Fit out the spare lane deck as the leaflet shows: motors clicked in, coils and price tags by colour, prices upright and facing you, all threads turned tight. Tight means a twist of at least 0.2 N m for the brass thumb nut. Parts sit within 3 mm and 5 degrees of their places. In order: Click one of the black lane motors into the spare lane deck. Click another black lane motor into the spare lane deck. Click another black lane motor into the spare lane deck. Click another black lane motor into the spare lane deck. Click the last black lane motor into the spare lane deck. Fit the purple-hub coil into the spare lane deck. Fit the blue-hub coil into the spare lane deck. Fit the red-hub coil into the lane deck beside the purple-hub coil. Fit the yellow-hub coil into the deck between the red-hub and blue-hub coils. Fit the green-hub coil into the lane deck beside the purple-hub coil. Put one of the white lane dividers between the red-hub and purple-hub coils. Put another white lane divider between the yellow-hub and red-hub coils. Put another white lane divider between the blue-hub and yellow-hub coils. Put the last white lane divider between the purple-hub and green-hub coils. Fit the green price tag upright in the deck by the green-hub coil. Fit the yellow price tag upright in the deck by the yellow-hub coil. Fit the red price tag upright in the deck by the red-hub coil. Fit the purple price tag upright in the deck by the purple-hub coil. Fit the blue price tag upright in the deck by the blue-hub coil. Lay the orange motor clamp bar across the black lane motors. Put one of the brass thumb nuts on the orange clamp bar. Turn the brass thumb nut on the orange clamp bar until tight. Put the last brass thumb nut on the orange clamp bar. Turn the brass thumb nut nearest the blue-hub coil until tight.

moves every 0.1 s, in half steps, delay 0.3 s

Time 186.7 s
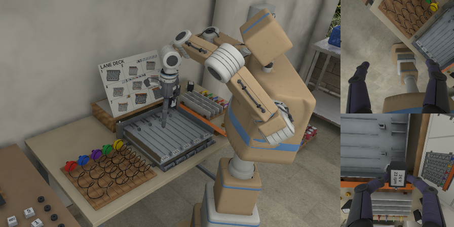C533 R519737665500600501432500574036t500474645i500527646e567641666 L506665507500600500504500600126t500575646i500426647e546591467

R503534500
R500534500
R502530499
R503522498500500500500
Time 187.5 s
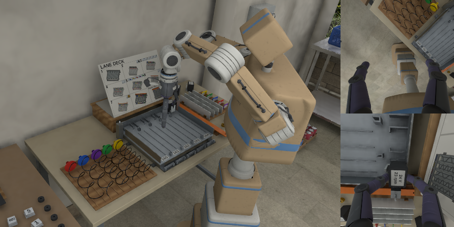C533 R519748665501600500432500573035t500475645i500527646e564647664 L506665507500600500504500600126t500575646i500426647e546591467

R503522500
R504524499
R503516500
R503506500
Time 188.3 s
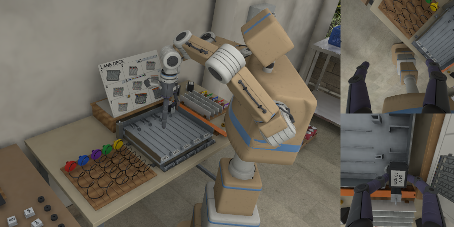C533 R519750665501600500432500573035t500475645i500526645e563648663 L506665507500600500504500600126t500575646i500426647e545591468

hold
hold
R502492499t500520493i500471489
R502490499t500499500i500499500
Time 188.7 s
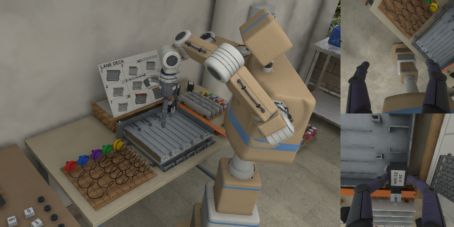C533 R519749665501600500432500573035t500475645i500526646e564648664 L506665508500600500504500600126t500575646i500426647e546591467

R503474498t500498500i500502500
R504454499t500496500i500504500
R509438498498496501500t500497500i500504500
R519438498498490501500t500496500
R542456498495478504500t500496500
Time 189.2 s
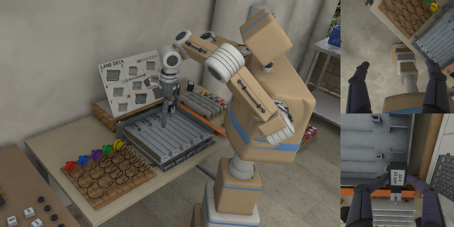C533 R519747665500600500432500573039t500473645i500528646e565646664 L506665507500600500504500600126t500575646i500426647e546590467

R567476499492464506500i500502500
R586488500488452507500
R593494499485448507500
R597502498485446507500t500499501
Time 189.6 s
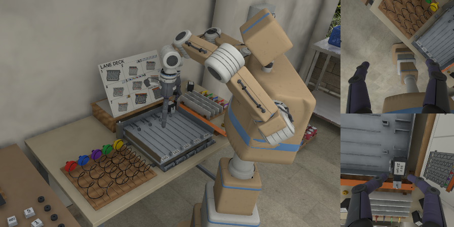C533 R525737665498600498424500565047t500468645i500532646e577642670 L506665507500600500504500600126t500575646i500426647e546591467

R600510499484446505500
R597516498482446503500
R600518499482446503500
R599518497483448501500
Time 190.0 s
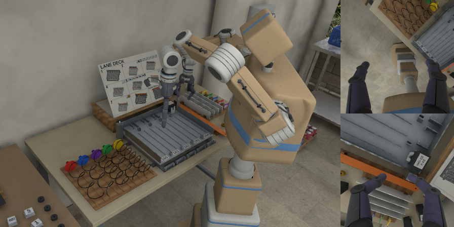C533 R544737665495599487406500534050t500467646i500533646e598644675 L506665508500600500504500600126t500575646i500426647e546591467

R597516498484448499500
R599516497485448497500
R599516497485450497500
R600516496485450494500
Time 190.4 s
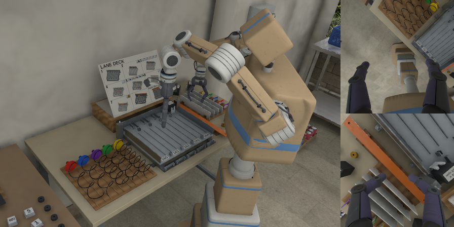C533 R564741665501597474400500496050t500466646i500533646e610645674 L506665507500600500504500600126t500575646i500426647e546591467

R605518495485448494500
R599516494487450493500
R601516493488452491500
R598516493488452491500
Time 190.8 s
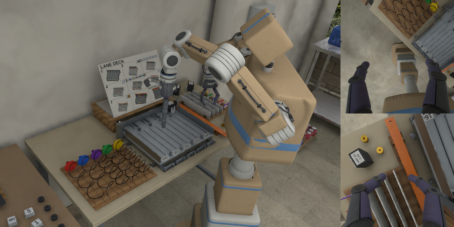C533 R587746664516593466410500457050t500466646i500533646e614644674 L506665507500600500504500600126t500575646i500426647e546591467

R592516495490454490500
R572516495494464492500
R549518495496478495500e476498506
R526512498498490497500
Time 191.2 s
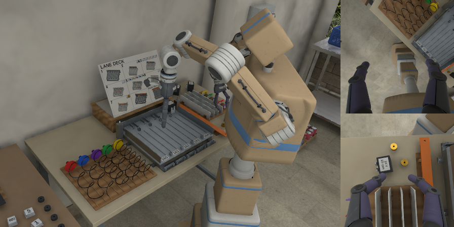C533 R605749663531589466427500432050t500466646i500533646e614644674 L506665507500600500504500600126t500575646i500426647e545591467

R510504497499496498500
hold
hold
R502512499
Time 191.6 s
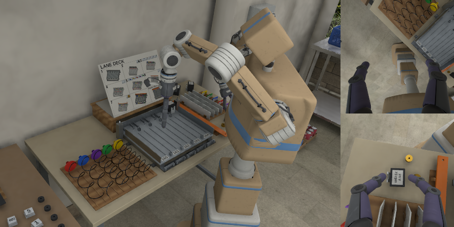C533 R614753663539586468437500422050t500466646i500533646e611643674 L506665507500600500504500600126t500575646i500426647e545590467

R502528499
R500532500
R500524497501502502500
hold
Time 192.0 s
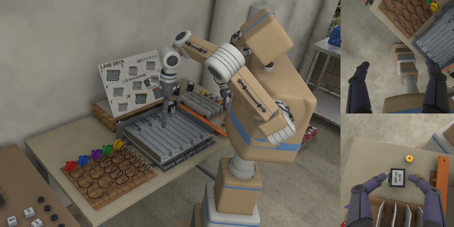C533 R614755663539586468437500422050t500466646i500533646e608645675 L506665507500600500504500600126t500575646i500426647e545590467

R503502498
hold
hold
Rt500505500i500495500
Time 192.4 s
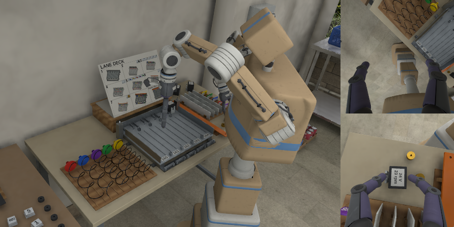C533 R614759663538587468437500423050t500466646i500533646e606646675 L506665508500600500504500600126t500575646i500426647e545590467

R502498499
Rt500505500
Rt500506500i500499500
Rt500506500i500501500
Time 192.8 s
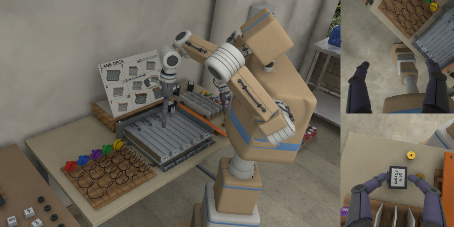C533 R614759663538587468437500423043t500470646i500530646e605646675 L506665507500600500504500600126t500575646i500426647e545590467

R500498497t500501499i500499500
R500498497t500507497i500487497
R500494497t500513495i500475493
R503474498t500519493i500470489
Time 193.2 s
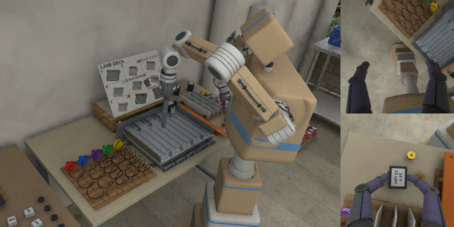C533 R614760663538587468437500423040t500473646i500530646e605646675 L506665507500600500504500600126t500575646i500426647e545590467

R503448498e530472500 Le498502507
R503414500t500520493
R504384505
R506370521
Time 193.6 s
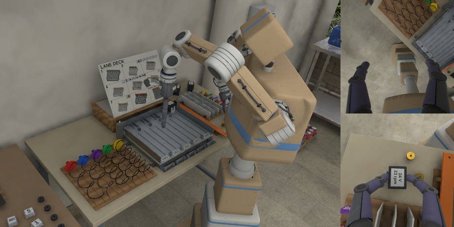C533 R614755663538587469437500423036t500474645i500527646e609644675 L506665508500600500504500600126t500575646i500426647e545590467

R511370537e536438485
R509394538e509438488
R506422528e494450492
R503460513e490476497
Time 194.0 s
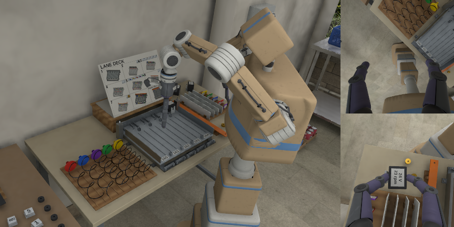C533 R615728669538587469437500423036t500474645i500527646e622631672 L506665507500600500504500600126t500575646i500426647e545591467

R502484503
R503496498
R503496498
B500499501
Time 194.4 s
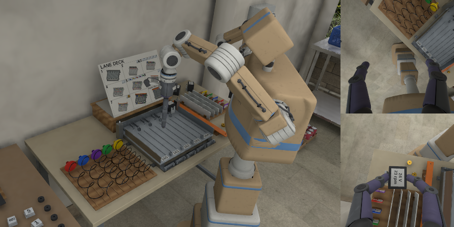C533 R615721671538587468437500423036t500474645i500527646e622624670 L506665507500600500504500600126t500575646i500426647e545591467

B498494508
B495485520
B492473534
B491465544
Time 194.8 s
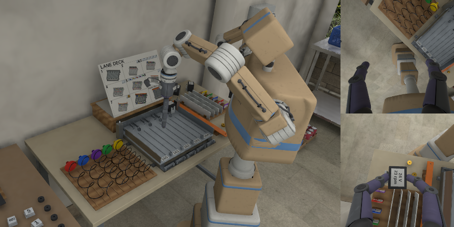C533 R615721672538587469437500422036t500474645i500527646e621624671 L506665507500600500503500600126t500575646i500426647e546591467

B490459552
B489457554
B489459551
B491466543
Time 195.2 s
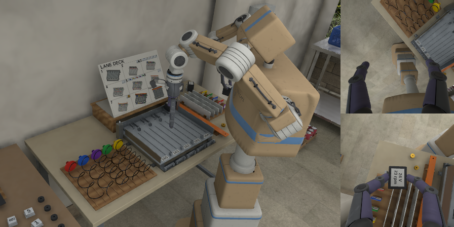C533 R602721686542587473447500415036t500474645i500527646e608624685 L514665509500600500492500600126t500575646i500426647e557590474

B493475532
B496486517
hold
hold
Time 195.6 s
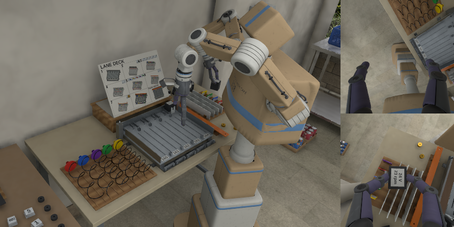C533 R587721699545587479458500409036t500474645i500527646e593624698 L521665513500600499479501598126t500575646i500426647e569591482

hold
hold
hold
hold
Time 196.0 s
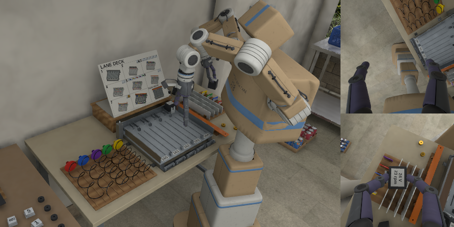C533 R586721698545587479459500409036t500474645i500527646e592624700 L522665512500600500478500598126t500575646i500426647e570591483

hold
hold
R483496485500508500500
R461500472500518500500e470506500
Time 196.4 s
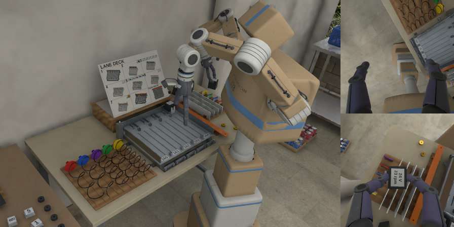C533 R586721699545587479459500409036t500474645i500527646e592624700 L522665513500600500478500598126t500575646i500426647e570591483

R435502455500528500500e457508500
R418504442500536500500e452512499
R407504435500542500500e448516498
R406504434500544500500e452518497
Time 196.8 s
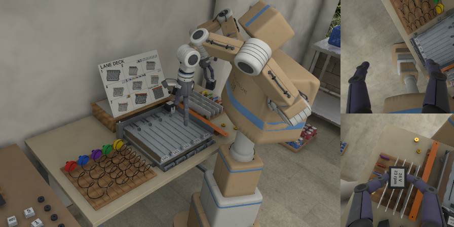C533 R578721694543587474449500414036t500474645i500527646e587625700 L522665513500600500478500598126t500575646i500426647e570591483

R405504432500544503500e463522498
R406504434500544503500e466534498
R410504436498544501500
R406504434498544501500 L504498499
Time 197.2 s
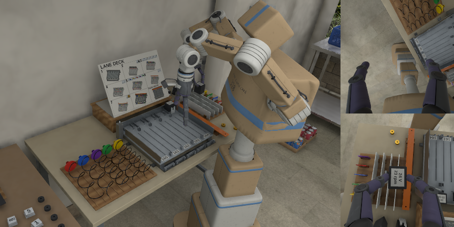C533 R558723681533587463426500433036t500474645i500527646e578629699 L521665513500600500478500598126t500575646i500426647e570591483

R407504433500542503500
R409504431501544502500
R408504430501544502500
R410506433498544501500
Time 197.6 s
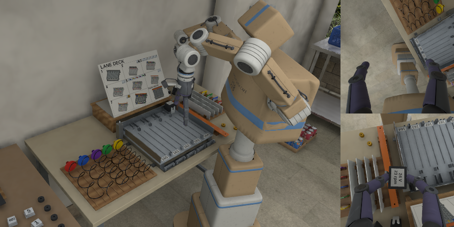C533 R535725666519587454407500462036t500474645i500527646e572638699 L522665513500600500478500598126t500575646i500426647e570590483

R412508432498544501500
R412508432501544502500
R412508432501544502500
R411508430500546503500
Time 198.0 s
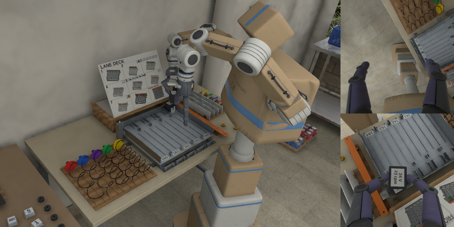C533 R518727653506586450401500489036t500474645i500527646e565649696 L522665513500600500478500598126t500575646i500426647e570590483

R413508430500544503500e452544464
R411506427501546502500t500519494i500471489e449540456
R414506428501544502500
R414508428501544502500
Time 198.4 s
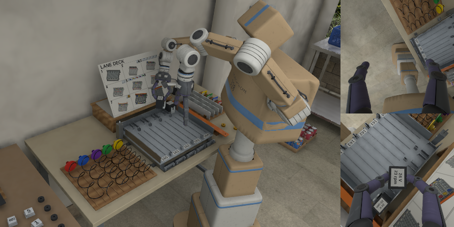C533 R498729639490587451402500520036t500474645i500527646e556659690 L522665513500600500478500598126t500575646i500426647e570590483

R414510428500546503500
R415508429500546503500
R420508433501544502500
R425508436501540502500
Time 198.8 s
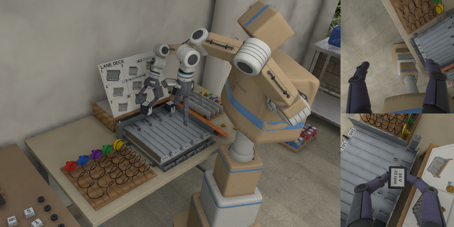C533 R479732625475587456413500549036t500474646i500527646e544667679 L522665513500600500478500598126t500575646i500426647e570590483

R445516452501530502500
R467522470501518502500
R487516487501508502500
hold
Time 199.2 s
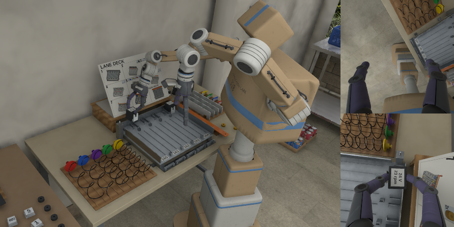C533 R463734612465587464430501571036t500474646i500527646e535671664 L521665512500600500478500598126t500575646i500426647e570590483

hold
hold
R504500499t500523492i500466485
R506506501t500534484i500452472
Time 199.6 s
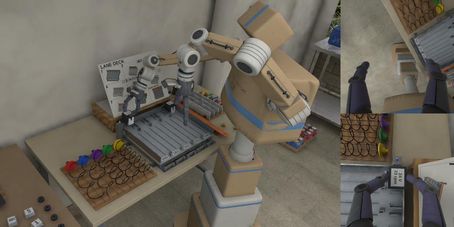C533 R461737611463587466432500574036t500474646i500527646e534673662 L522665513500600500478500598126t500575646i500426647e570590483

R507510499t500536482i500450469
R506516501t500536482i500449469
R503524500
R501532502
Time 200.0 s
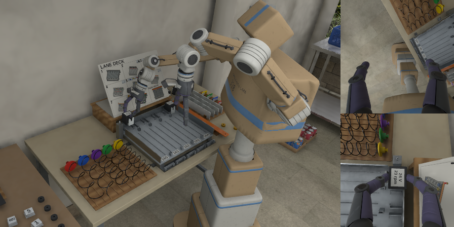C533 R462739611463587466432500573035t500475645i500526646e535673662 L522665513500600500478500598126t500575646i500426647e570590483

R501532502
R503528500
R502520499501500502500
R503518500
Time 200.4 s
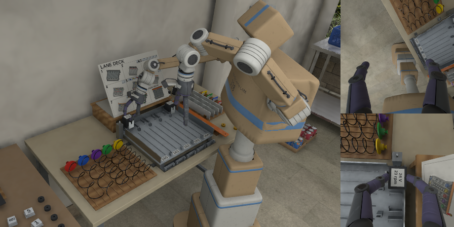C533 R461746611463587466432500573035t500475645i500526646e535676660 L522665513500600500478500598126t500575646i500426647e570590483

R504514502
R507514502
R509524505
R511534507
